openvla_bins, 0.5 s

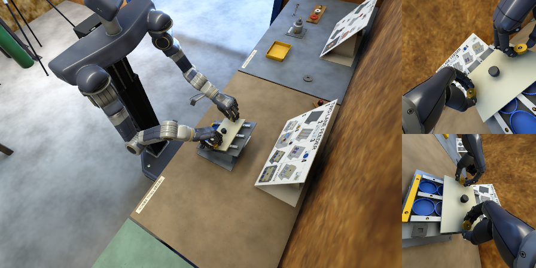R 62 49 987, 50 66 56, 80 -60 -1, 20, tips 15 30 124, 24 65 126, 6 65 126, -10 40 66, -21 39 60. L 153 -78 1054, 50 66 56, -58 -22 78, 20, tips 15 -27 125, 24 -62 126, 6 -63 126, -10 -41 66, -21 -39 60. Base. Camera 1008, -10 -53 -84

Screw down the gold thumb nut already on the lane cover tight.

128 128 128 163 175 168 0 130 151 118 126 116 124 128 117 122 128 128 125 129 129 125 128 128 128 164 174 168 1 131 104 117 126 141 122 127 140 122 128 128 124 129 127 124 128 128 128
